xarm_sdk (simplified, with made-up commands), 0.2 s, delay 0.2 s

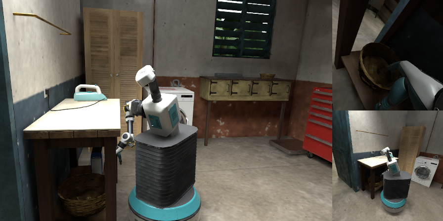R 224 -325 447, 8 -4 -100, 96 -28 9, 96, tips 15 -12 123, 23 106 124, 6 106 125, -10 41 66, -22 39 60. Camera 1342 852 1228, -82 -53 -21, -55 83 4
arm.set_servo_cartesian([224.3, -325.1, 447.1, 174.8, 0.8, 73.6])
arm.set_gripper_position(850)
arm.move_thumb(15.3, -12.2, 122.8)
arm.move_index(23.4, 106.0, 124.0)
arm.move_middle(6.0, 106.1, 125.1)
arm.move_ring(-9.7, 40.6, 65.8)
arm.move_little(-21.6, 38.9, 59.8)

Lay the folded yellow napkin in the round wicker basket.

finish()
